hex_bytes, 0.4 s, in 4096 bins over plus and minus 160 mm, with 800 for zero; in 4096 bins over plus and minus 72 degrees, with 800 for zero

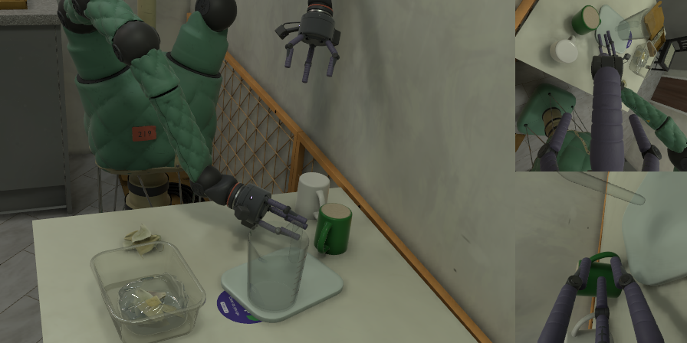R 156 799 1255, 89 18 -42, -43 63 -64, 33. L 160 534 1511, -15 79 -59, -2 -60 -80, 102. Camera 867, 4 47 88, 100 -8 0

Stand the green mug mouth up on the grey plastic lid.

7D882B9047F4808805ADF80080080080080080000A
